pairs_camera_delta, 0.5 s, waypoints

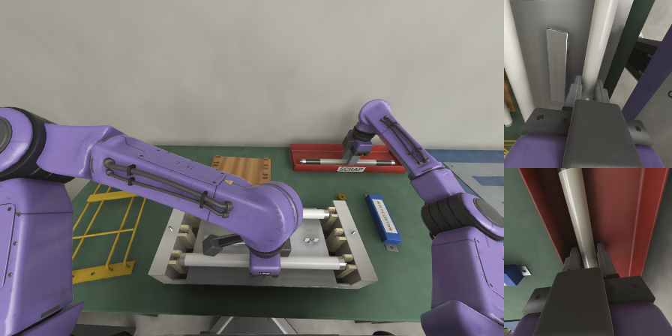R 382 -24 684, 0 70 71, 2 -71 70, 35. L 22 205 379, 0 70 72, -2 72 -69, 25. Base. Head 0 46. Camera 489, 0 -70 -72

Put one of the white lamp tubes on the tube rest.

R: position x=+0 y=+0 z=+0 | L: position x=+0 y=-22 z=-22 grip=-24 | base forward=+0 left=+0 turn_left=+0.0 | head pan=-0.1 tilt=+0.0
